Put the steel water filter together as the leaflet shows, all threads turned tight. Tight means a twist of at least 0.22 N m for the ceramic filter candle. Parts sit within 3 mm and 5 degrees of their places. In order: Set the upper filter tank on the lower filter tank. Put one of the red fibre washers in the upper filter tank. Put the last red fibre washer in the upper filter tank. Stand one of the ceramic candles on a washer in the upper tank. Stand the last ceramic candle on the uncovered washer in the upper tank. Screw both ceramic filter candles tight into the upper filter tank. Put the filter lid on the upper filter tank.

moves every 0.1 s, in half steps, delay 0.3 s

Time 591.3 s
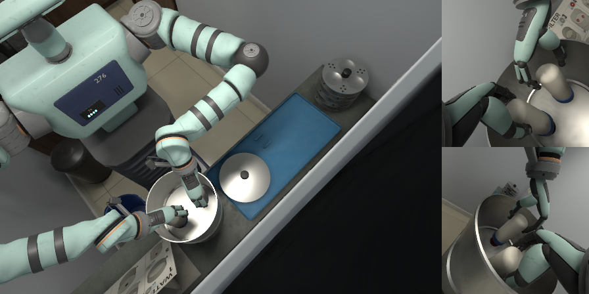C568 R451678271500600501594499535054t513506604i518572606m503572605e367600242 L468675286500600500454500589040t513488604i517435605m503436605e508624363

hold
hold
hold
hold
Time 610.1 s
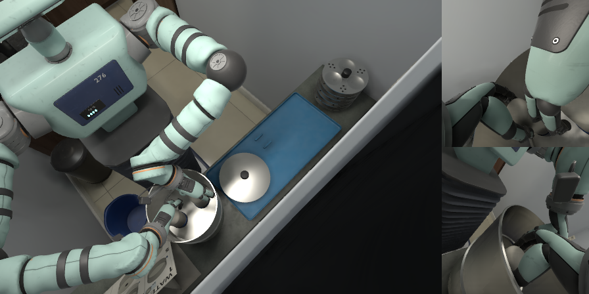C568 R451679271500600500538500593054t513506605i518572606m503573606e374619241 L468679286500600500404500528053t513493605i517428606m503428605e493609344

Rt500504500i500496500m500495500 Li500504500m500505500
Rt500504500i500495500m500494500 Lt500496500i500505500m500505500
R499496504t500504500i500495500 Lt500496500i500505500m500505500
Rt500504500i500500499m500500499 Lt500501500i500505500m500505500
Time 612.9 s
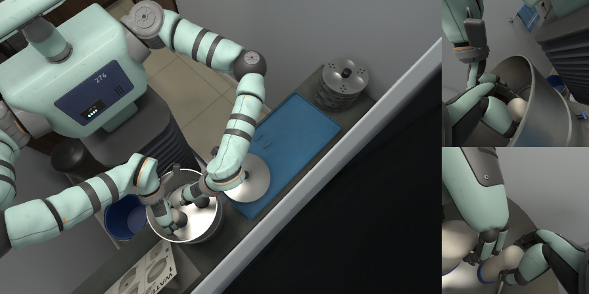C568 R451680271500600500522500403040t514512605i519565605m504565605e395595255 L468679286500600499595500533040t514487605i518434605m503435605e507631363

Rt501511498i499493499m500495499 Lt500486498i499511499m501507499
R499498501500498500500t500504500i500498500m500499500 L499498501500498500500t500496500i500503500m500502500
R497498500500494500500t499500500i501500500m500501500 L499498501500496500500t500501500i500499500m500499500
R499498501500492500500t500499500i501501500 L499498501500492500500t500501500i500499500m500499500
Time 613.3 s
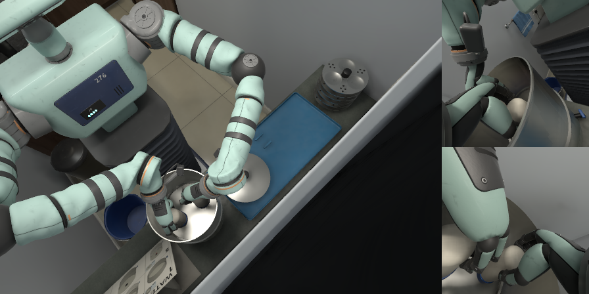C568 R451680271500600500519500402041t514512605i518565605m504565605e397594257 L468679286500600500596500529040t513487605i518434605m503435605e507632361

R499496501500484500500t499499500i500502500m500502500 L499498501500482500500t500502500i500498500m500498500
R499496501501452499500t499498500i500502500m500503500 L500498500501452499500t500502500i500498500m500498500
R499498501501422499500t499495500i500506500m500506500 L500498500501422499500t500505500i500495500m500494500
R496498501499408499500i499505500m500505500e420532448 L497496500500408500500i499495500
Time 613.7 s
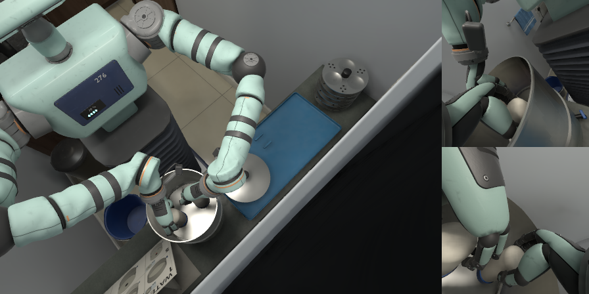C568 R451680271500600500524500403044t514510605i519567605m503567606e397594257 L469679286500600500594500534044t513489605i518432605m503433606e507632362

R494496503499406499500t499497500i499503500 L496496501500406500500t500503500i499496500
R496496501501406499500t499500500m500501500 L497496503500406500500i499500500m500499500e506460514
R497498500501404499500 L497496503500406500500
R499498501500404500500t500501500 L497496500499406499500
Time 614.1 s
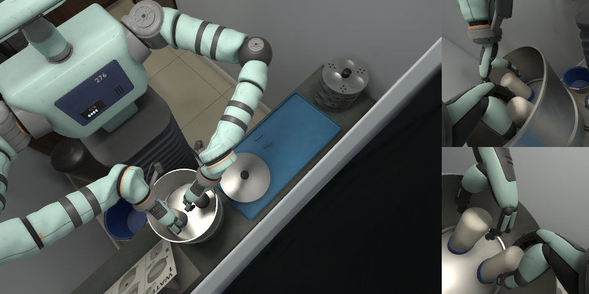C568 R451680271500600500573500432053t513506605i519572605m503572606e385599248 L469680286501600501560499580053t513493605i518427606m503428606e511626370

R497498503500408500500e477470503 L500496497499408499500i500501500
R499496501501422499500 L501496499497420500500
R501494499501436499500e509480508 L499498501499434499500
R504494499500440497500e491542486 L500498503500438500500
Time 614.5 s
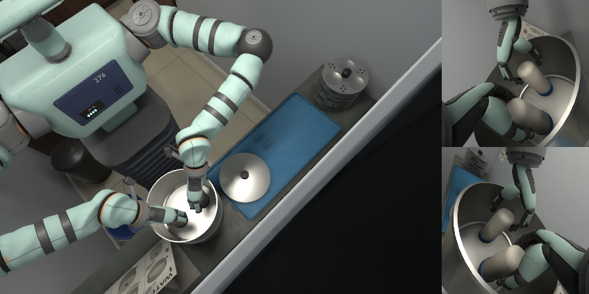C568 R451680271499600499600501496053t513506605i518572605m503572606e370602242 L468679286500600501494499600054t513494605i517427606m503427606e511620369

R500498500500428500500 L499496501500428500500
R494498500500412500500 L497498500501414499500
R494496503501406499500 L496496499501406499500
R497496503501410499500 L497496500501410499500
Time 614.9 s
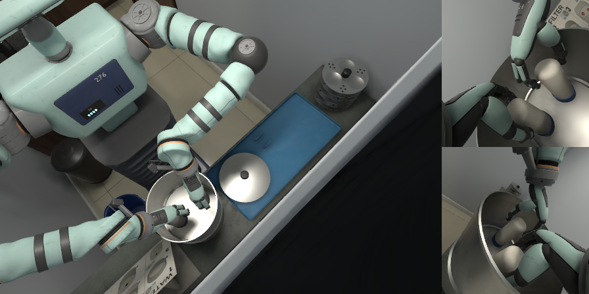C568 R451680271500600499589501545053t513506605i518572605m503572606e369600243 L469679286499600500444500583054t513494605i517428606m503427606e506617360

R499496504501440499500 L499494501500442497500
L500496506499476499500
hold
R500498506499500501500
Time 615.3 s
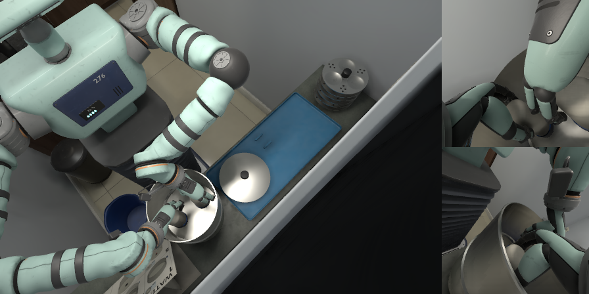C568 R451679270501600500543500590053t513506605i518572605m503572606e372617240 L468679285500600500406500533054t513494605i517428606m503427606e495609346

R500498503
hold
Rt500502500i500498500m500498500 Lt500498500i500501500m500502500
Rt500505500i500495500m500495500 Lt500496500i500504500m500505500
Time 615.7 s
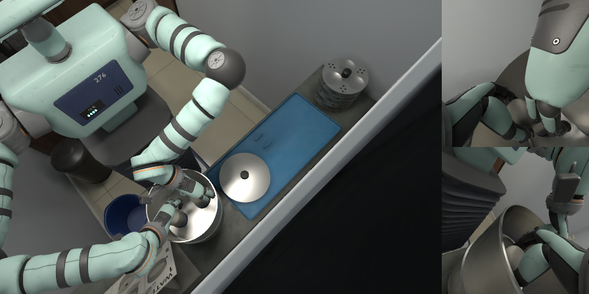C568 R451679271500600500538500592053t513506605i518572605m503572606e374619241 L468679286500600500404500528054t513494605i517428606m503427606e493607343

Lt500496500
Rt500504500i500495500m500495500 Lt500496500i500504500m500505500
Rt500504500i499500500m500495500 Lt500496500i500504500m500506500
Rt500504500i500501500m500499500 Lt500496500i500505500m500506500
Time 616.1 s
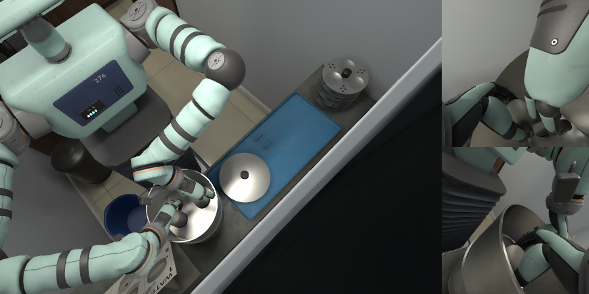C568 R451680271500600500539500592048t513509605i518569605m503569606e374619241 L468679286500600500404500528049t513492605i517430606m503430606e493607343

Rt500503500i500497500m500499500 L499496501t499501500i500505500m500503500
Rt500510498i500492499m500496498 Lt500497500i500502500m500502499
Rt501518497i500487498m500492498 Lt500489498i500506499m501504498
Rt501520496i499486498m500492498 Lt501480497i500510498m501507498
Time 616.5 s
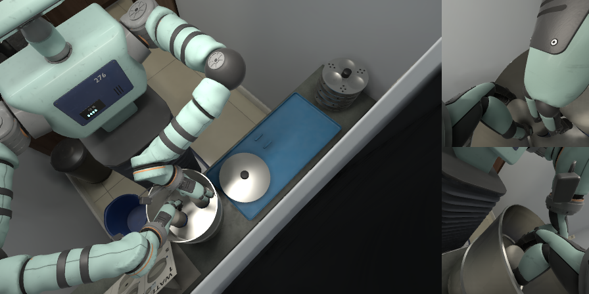C568 R451679271500600500539500592044t513512605i518569605m503567606e374619241 L468679286500600500404500528043t513490605i517434606m503435606e493607343

R497496503500504500500t501521496i499486498m500491498 L499496501500506500500t501478496i500512498m501508498
R499496504500538500500i499486498e479482496 L499498501500538500500t501478496i500514498m500510498
R500498503500574500500 L500498503500574500500
R500498503500592500500e466438501 L499498504501592501500
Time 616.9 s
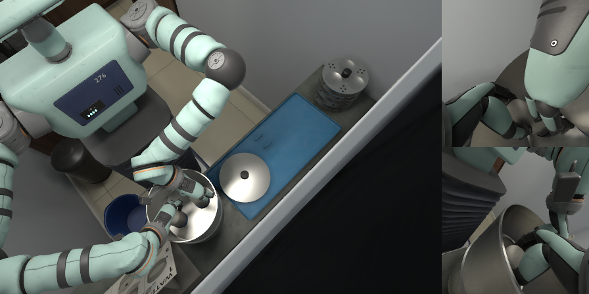C568 R451680271500600500539500592041t513513604i518566605m503566605e374619241 L468679286500600500404500529041t513488604i518435605m503435605e493607343

R501498501497594500500 L499498504500594500500i499513497
R501498501499580499500 L500498506499580501500
R500498503501564499500 L501498504499566501500
R497498503503556500500e511478511 L500498503499558501500
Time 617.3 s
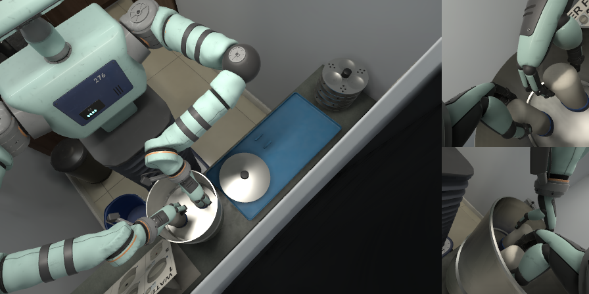C568 R451680271500600499582501558040t513513604i518566605m503566605e368610240 L468679286500600501433499574040t513488605i518435606m503435606e502615353

R497498503501562501500t501519496i499488498m501493499 L500498503500564500500
R500498500500580500500t502516497i499490498m501494499 L499500501501580501500
R500498500499594499500t502518497i499488498m501493499 L499500504501592501500
R500498500499598499500t502520496i499487498m500492498 L500498503499596501500
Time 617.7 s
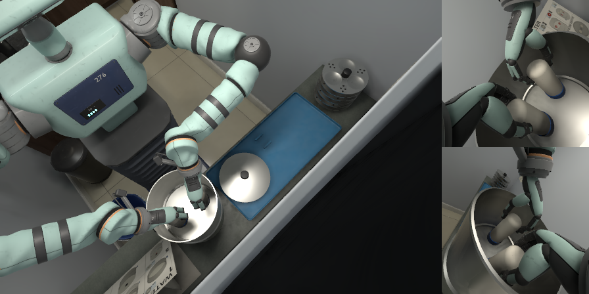C568 R451680271499600500599500513040t512513604i518566605m503566605e371595245 L468679286500600500478500597040t515488605i518435605m503436606e509621365

R501498499499598499500t502521496i499486498 L500498503499596501500
R501498501500596500500e586476541 L500498503500596503500
R500498500500596500500 L501498501501596501500
R501498499499598501500 L499498501501598501500
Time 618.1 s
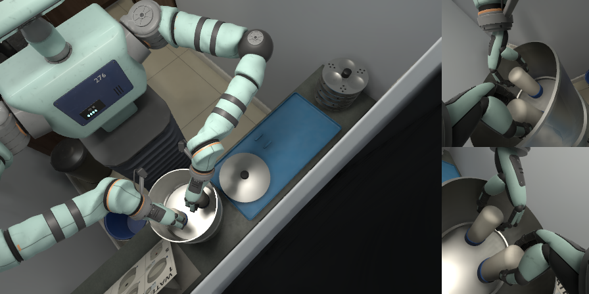C568 R451680271500600501584500446040t513513605i518566605m503566605e376600244 L468679286501600500545499590040t514488605i518435605m503436606e511622371

R500498500499578501500 L499498501500580503500
R499498501499540499500 L499498501500540503500
L497498500500510500500
R497498500500502500500
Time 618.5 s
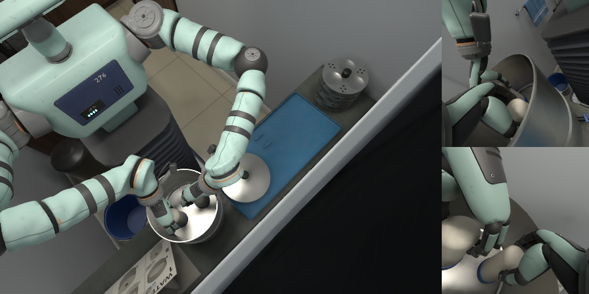C568 R451680271500600500529500404040t513512605i518565605m503565605e394595255 L468680286500600500592500538040t514487605i518435605m503435606e508630364

Rt500516497i500491498m501495499 Lt498479495i500514497
Rt500515498i500491499
Rt500516497
hold
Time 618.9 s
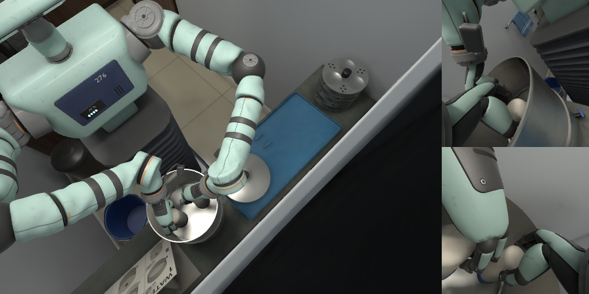C568 R451680271501600500519500402040t513512605i518565605m503565605e398593258 L469680286500600500596500529040t514487605i518435605m503435606e507631361

R497498500
hold
hold
R497498500500498500500t500509499i499495499m500497500 L499498501500498500500t500488499i499508499m501505499
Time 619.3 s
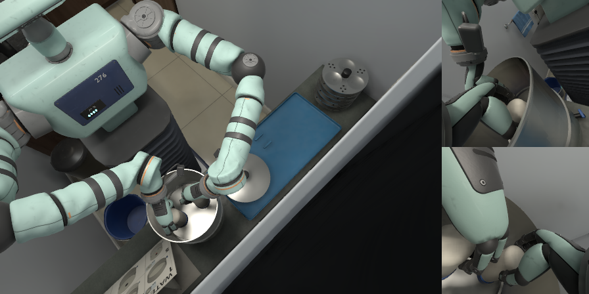C568 R451680271500600500519500402041t513512605i518565605m503565605e398593258 L468680286500600500596500529040t513488604i518435605m503435606e507631361

R497498500500494500500t500501500i500499500m500499500 L499498501500496500500t500499500i500501500m500501500
R497498500500492500500t500499500i500501500m500501500 L499496501500494500500t500501500i500499500m500499500
R497498500500486500500t499499500i500502500m500502500 L499496501500486500500t500501500i500498500m500499500
R499498501500456500500t499499500i500502500m500503500 L500498500501456499500t500502500i500498500m500498500
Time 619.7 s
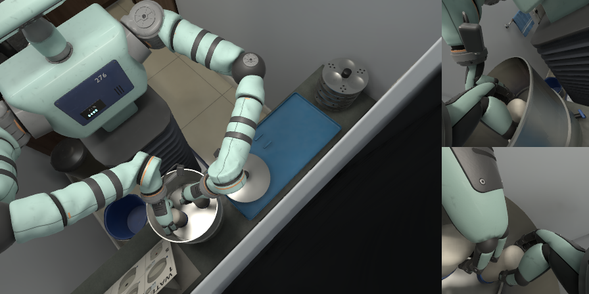C568 R451680271500600500520500402041t513512605i518566605m503565605e398593258 L468680286500600500595500530041t513488604i518435605m503435606e507631361

R499496501500424500500t499498500i500503500m500503500 L499498499501424499500t501502500i500498500m500498500
R496496501500408500500t499496500i500505500m500505500 L497496500499408499500t500505500i500495500m500493499
R496498501500406500500 L496496501499406499500t500503500i499494500m500494499
R496498501501406499500t500498500e417522462 L496496501500406500500i499496500m500497499
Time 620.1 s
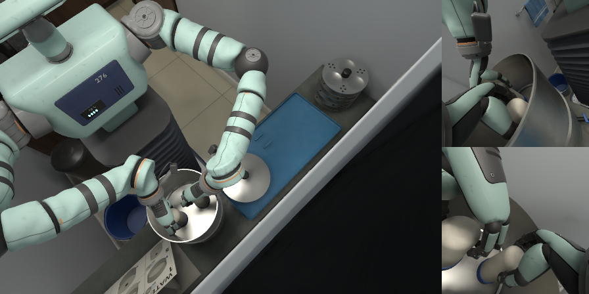C568 R452680271500600500543500410046t513509605i518568605m503568605e394594255 L469680286500600501585499552046t512490604i518432605m503432606e508630364

R497496500501404499500 L497496500500406500500i499500500
R497496503500404500500 L499498501500406500500
R497498503501406499500e476478502 L500498500497406500500
R499498501501420499500 L501496499497420500500
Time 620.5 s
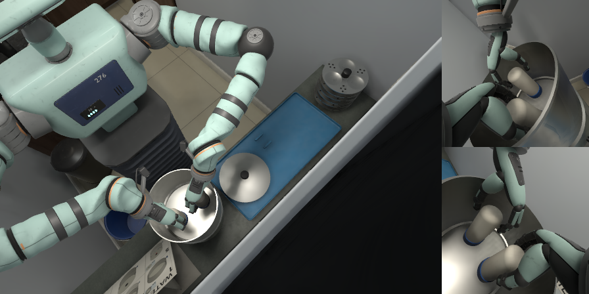C568 R451680271499600500591501459053t513506605i518572605m503572605e377601244 L468680286500600501531499595054t513493605i518426605m503427605e511620371

R501494499500438497500e507476510 L500496500499436499500
R503494500500446497500e491532489 L500496503500442497500
R501496501500436500500e478590471 L499496501500434500500
R496498501500418500500 L497498500500418500500
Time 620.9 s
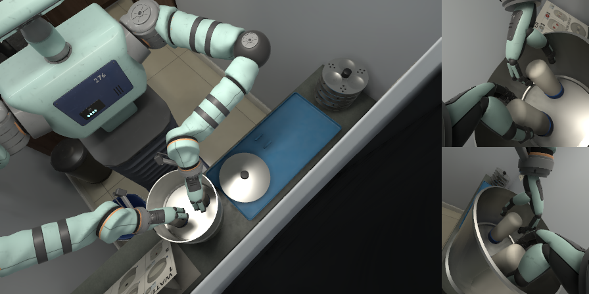C568 R450680271499600500598501522054t513506605i518572605m503572605e370596244 L468680286499600500468500595053t513494604i517428605m503428605e509617365

R494496500501406499500 L497496497501408499500
R496498501501404499500 L497496500501406499500
R499496504501430499500 L500496503500430500500
R500496506500468500500 L501496504499468499500
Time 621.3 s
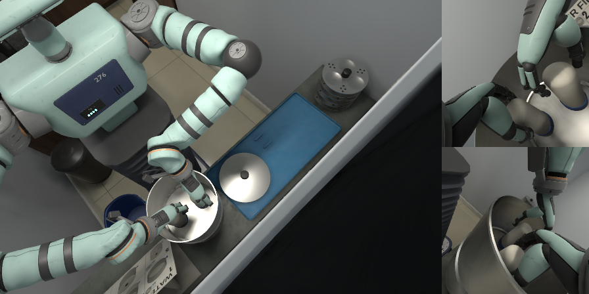C568 R451680270500600499573501569054t513506605i518572605m503572605e368610240 L468680286499600500423500564053t513494604i517428605m503428605e502613354

hold
hold
R499498504
hold
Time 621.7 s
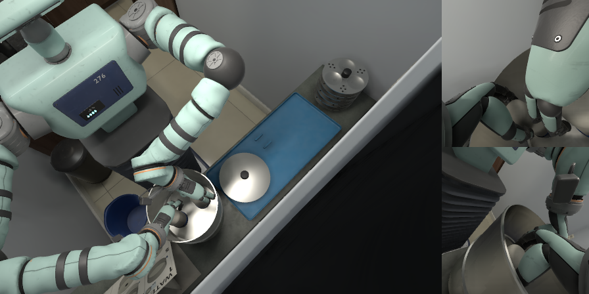C568 R451680270501600500539500592053t513506605i518572605m503572605e374619241 L469680286500600500404500529053t513494604i517428605m503428605e492606343

hold
R500498503
R501498504
L499496504
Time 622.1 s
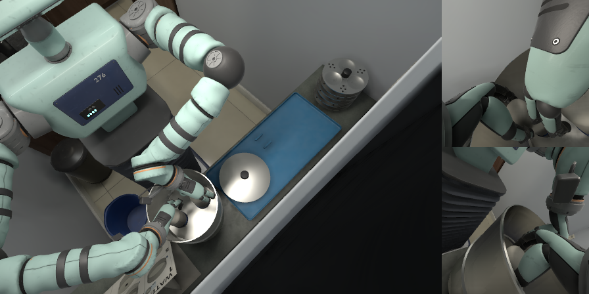C568 R451680271500600500539500592053t513506605i518572605m503572605e374619241 L468680286500600500404500529053t513494604i517428605m503428605e492606343

hold
hold
R499496504 L500498503
L503498503
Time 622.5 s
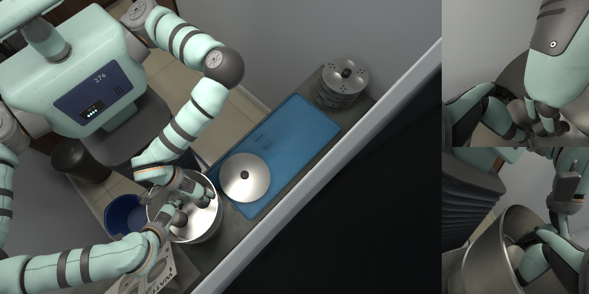C568 R451680271500600500539500592053t513506605i518572605m503572605e374619241 L468679286500600500404500529053t513494604i517428605m503428605e492606343

R500496503
hold
hold
Lm501500500
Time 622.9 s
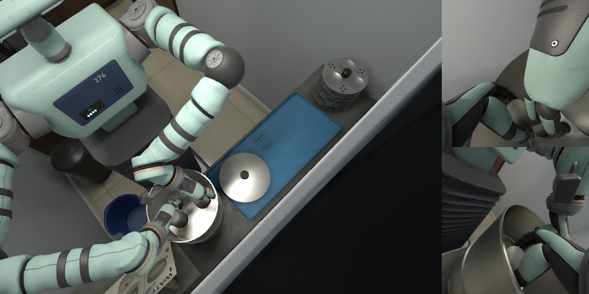C568 R451680271500600500539500592053t513506605i518572605m503572605e374619241 L469680286500600500404500529053t513494604i517428605m503428605e492606343

hold
R501496504 L500496506
Lm500499501
hold
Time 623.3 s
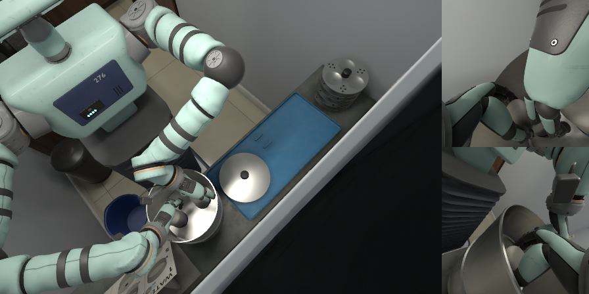C568 R451680271500600500539500592053t513506605i518572605m503572605e374619241 L469680286500600500404501529053t513494604i517428605m504428605e492606343

R499496504
Lm499500500
hold
Rt500505500i500495500m500495500 L501498504t500495500i500505500m499505499
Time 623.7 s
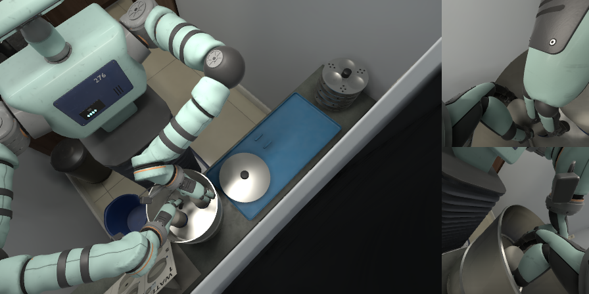C568 R451679271500600500539500592053t513506605i518572605m503572605e374619241 L469679286500600500404500529053t513494604i517428605m504428606e492606343

hold
Rm500495500 Lt500495500i500505500m500505500
Rt500499500i500495500m500495500 Lt500501500i500505500m500505500
Ri500495500m500495500 Lt500501500i500505500m500505500
